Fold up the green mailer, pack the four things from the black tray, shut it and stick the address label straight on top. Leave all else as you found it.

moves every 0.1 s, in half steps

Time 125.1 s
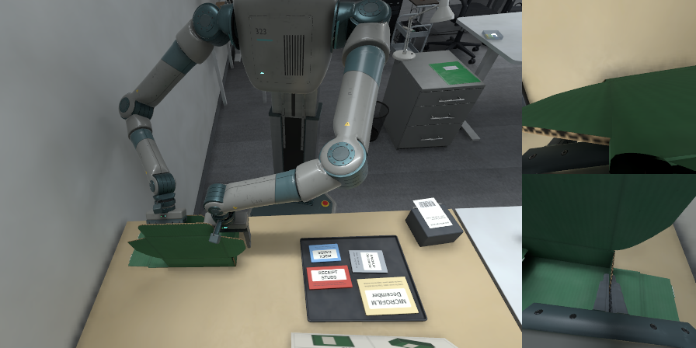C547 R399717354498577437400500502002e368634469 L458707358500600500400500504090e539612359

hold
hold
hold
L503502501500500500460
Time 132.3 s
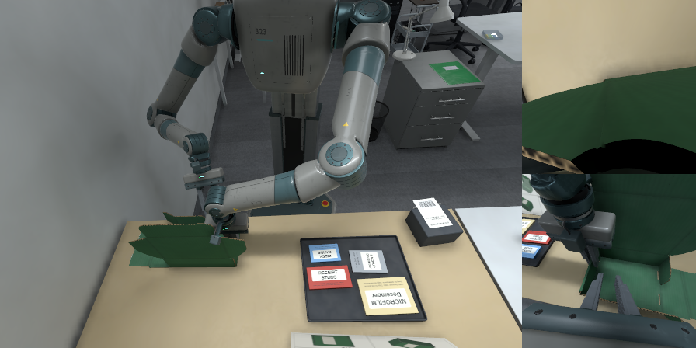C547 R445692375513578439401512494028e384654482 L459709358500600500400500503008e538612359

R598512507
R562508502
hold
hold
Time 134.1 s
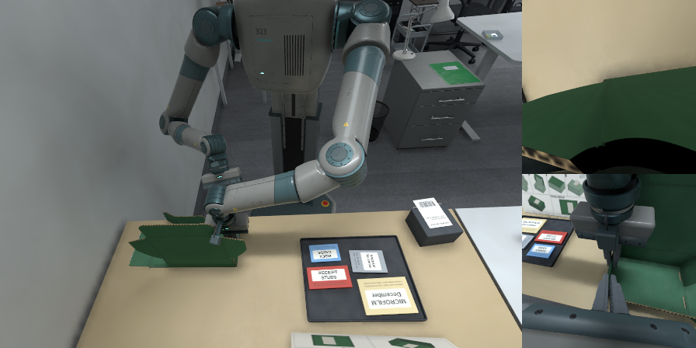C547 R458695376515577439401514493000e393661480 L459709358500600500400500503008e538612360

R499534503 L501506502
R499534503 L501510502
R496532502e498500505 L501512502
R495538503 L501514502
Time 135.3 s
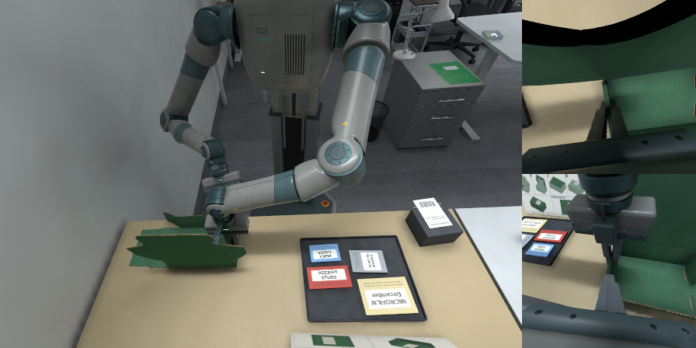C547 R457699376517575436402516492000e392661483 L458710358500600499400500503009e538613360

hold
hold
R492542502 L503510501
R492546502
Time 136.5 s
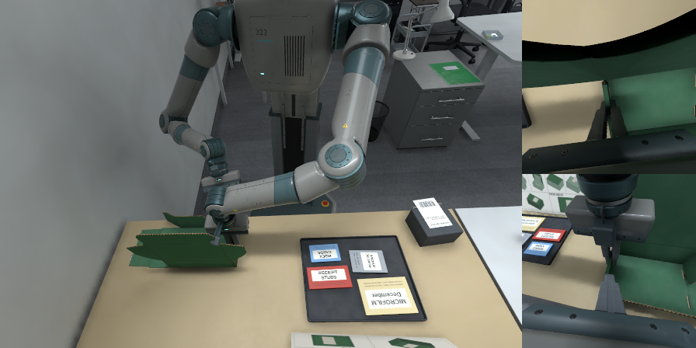C547 R457697376516577439401514493000e392661481 L458711358500600500400500503009e538613360

R499462579524506512500 L550498502
R491500601534508514500 L574498501e564492481
R480530607537508515500 L584498498e574490478
R460554590537508515500 L588498496e578492481
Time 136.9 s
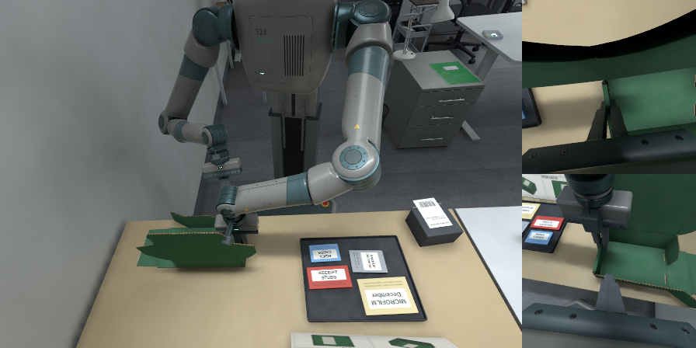C547 R455694390509586450400509498000e392661481 L468711358500600499400500503009e547612357

R442572567534508514500 L589500498e579492483
R425580542529508512500 L589500498
R417580526525506510500 L587500499
R416572516517504507500e460468518 L582500499
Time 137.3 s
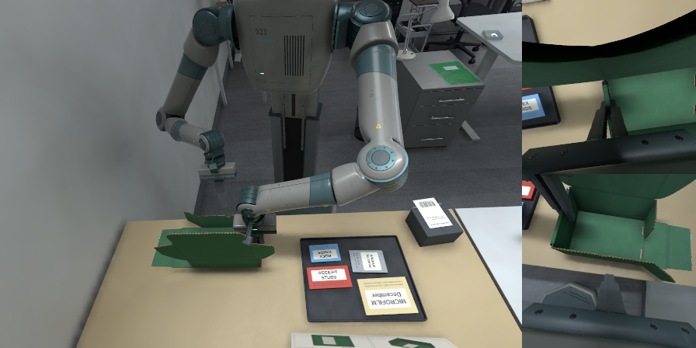C547 R445707398501594465400502503000e389658484 L482711357500600500400500503009e561611354

R417560508 L573502499
R430546504 L552512501
R447532502 L528522502
R467520501 L513524503
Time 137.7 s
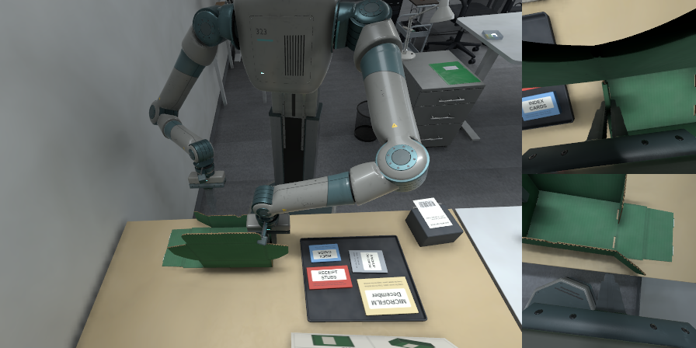C547 R433715399499595469400500504000e383653488 L490711357499600500400499503009e569611354

hold
hold
hold
hold
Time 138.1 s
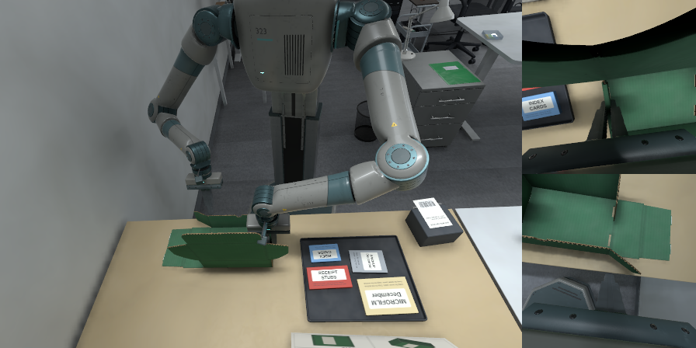C547 R431717399499595469400500504000e382652489 L490711357499600500400499503009e569611354

hold
R499498498
R490498494
R470498484
R447498471
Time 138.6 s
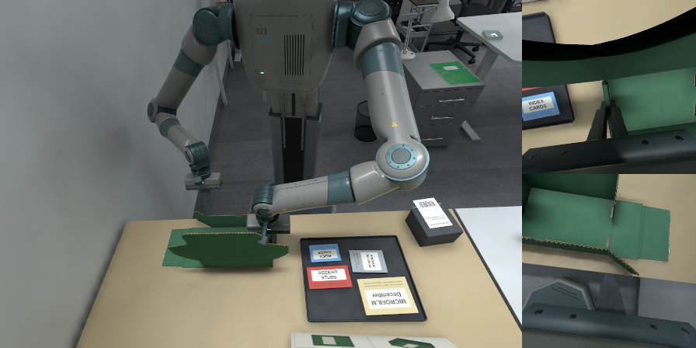C547 R429717399499595469400500504000e381652488 L490711357499600499400499503009e569611354

R439498450501498497500
R442498430501498493500
R458498421506496486500
R478496417511496481500
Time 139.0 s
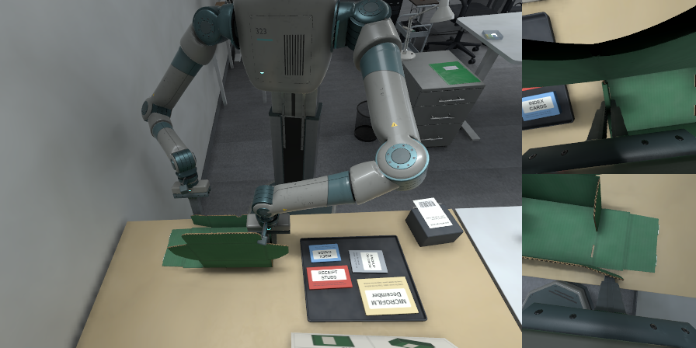C547 R420717389502595470400503503000e378648483 L490711357499600499400499503009e569611354

R502494416520496481500
R526490418528496484500
R552490425534498492500
R571490437534500501500
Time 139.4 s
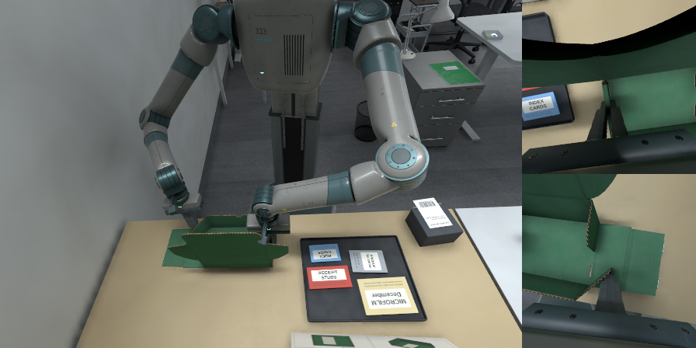C547 R422716376512598484401513502000e381649466 L490711357499600499400499503009e569611354

R584496458530500507500
R588500478525500510500
R586506501516500510500
R581510519
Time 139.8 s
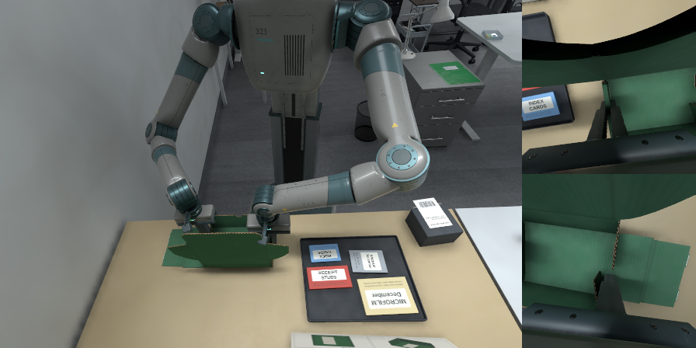C547 R435716371508600498400509503000e392652449 L490711357499600499400499503009e569611354

R567512531
R551510535
R531506527
hold
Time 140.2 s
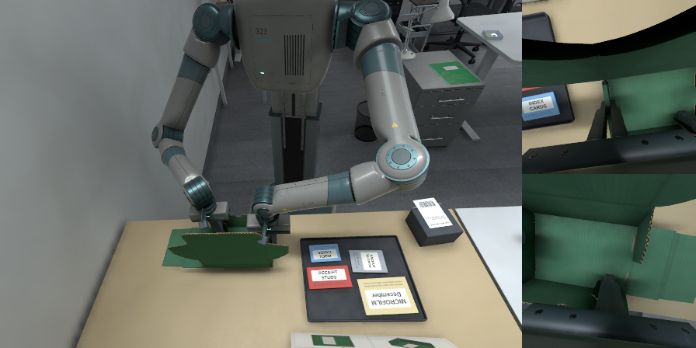C547 R444718376507600499400507504000e396655449 L490711357499600499400499503009e569611354

hold
hold
hold
R506472490500500487500
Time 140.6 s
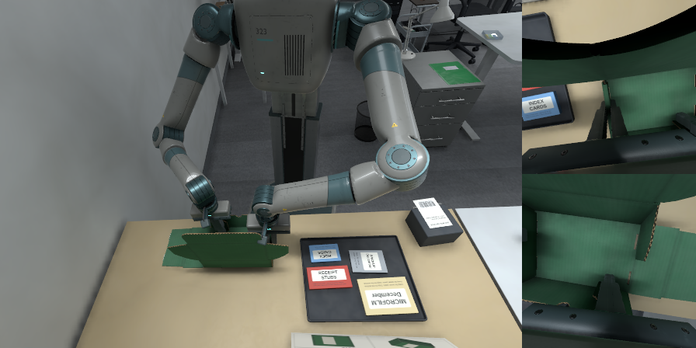C547 R444718377507600500400507504000e396655450 L490711357499600499400499503009e569611354

R510442475499500476500
R507410447499500471500
R498394429500500478500
R465396421
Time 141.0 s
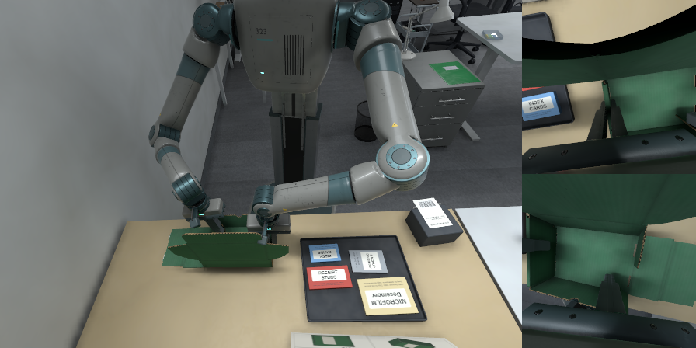C547 R445707370519598499402519504000e394652446 L490711357499600499400499503009e569611354

R430410428501500497500
R390438450501500506500
R364464470500500513500
R347486485500500518500
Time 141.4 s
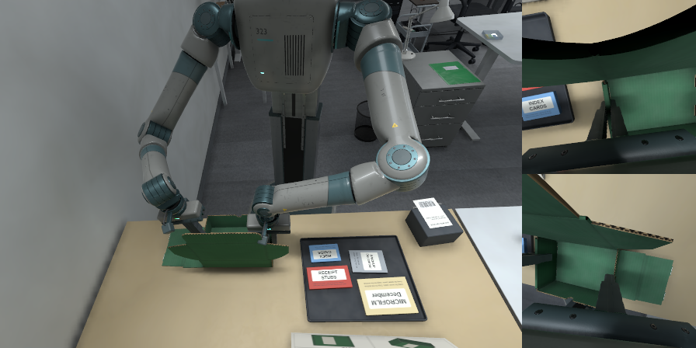C547 R430695361519598500402519504000e389643440 L490711357499600499400499503009e569611354

R341500491499500521500
R343522496499500521500
R352546501501500520500
R367568502500500518500
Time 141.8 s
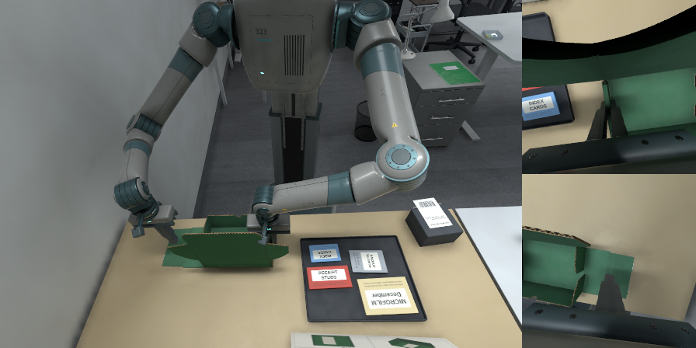C547 R405698360508600500400508504000e382637443 L490711357499600499400499503009e569611354

R383578503502500517500
R412574504500500513500
R443566502
R470556502
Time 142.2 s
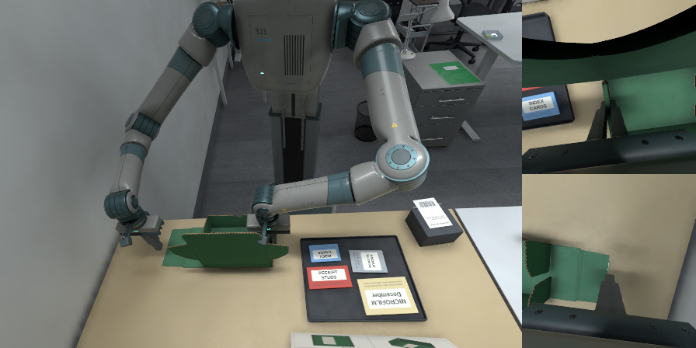C547 R389710360502600500400502504000e381637445 L490711357499600499400499503009e569611354

R487552500
R496548500
R500544500
R503532501
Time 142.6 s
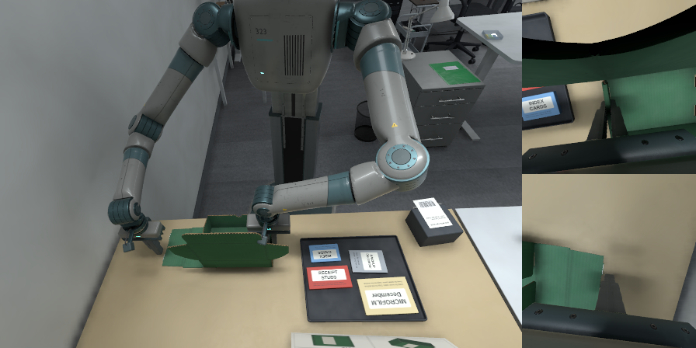C547 R387718360501600500400501504000e383640445 L490711357499600499400499503009e569611354

hold
hold
hold
R505504497
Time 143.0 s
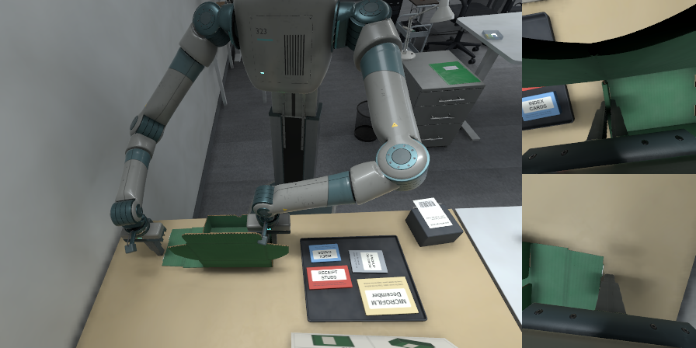C547 R387720360500600500400500504000e383640444 L490711357499600499400499503009e569611354

R509502495
R520502495
R529502495
R526500498
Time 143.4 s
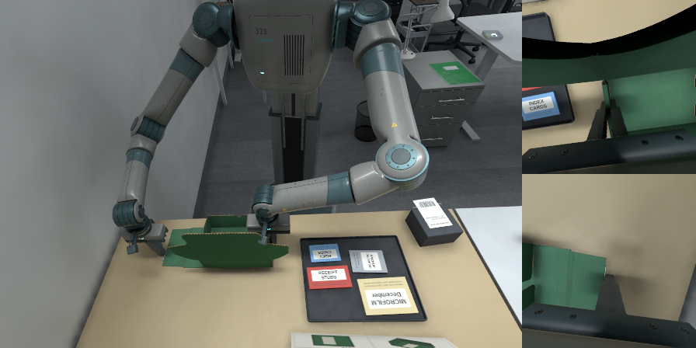C547 R389720360500600500400500504000e384641444 L490711357499600499400499503009e569611354

R518496500e500498496
R521482501e494492496
R522462500 L508524503502500499500
R530440498
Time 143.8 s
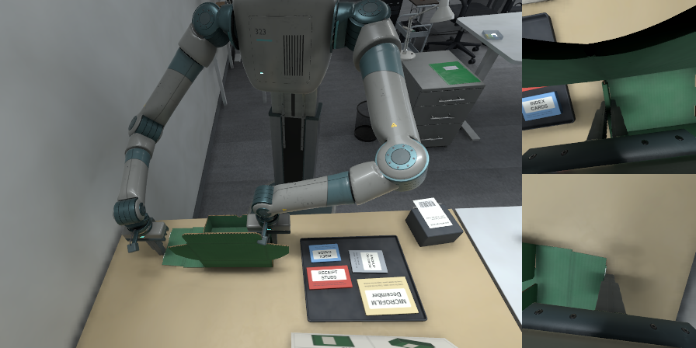C547 R390717360499600500400499504000e383640444 L490711357500600499400500504009e569611354

R538430496
R556432496
R574444496
R594470495
